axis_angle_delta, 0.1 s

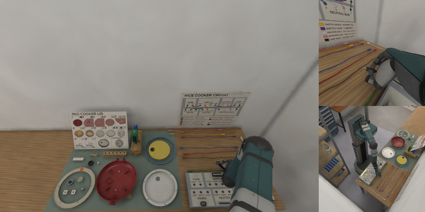R 579 -215 40, 57 21 -79, 47 -88 11, 0, tips 18 35 106, 19 56 108, 7 45 63. Base. Camera 23 182 1026, 74 8 -66, 10 -99 0

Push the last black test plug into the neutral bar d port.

position: -1.5 -1.9 2.6; rotation: -0.84 0.36 0.40 10.1; gripper: 0.0; thumb: 0.2 1.8 -1.1; index: 0.4 -1.6 -1.1; middle: 0.0 0.0 0.0
base: 0.0 0.0 0.0
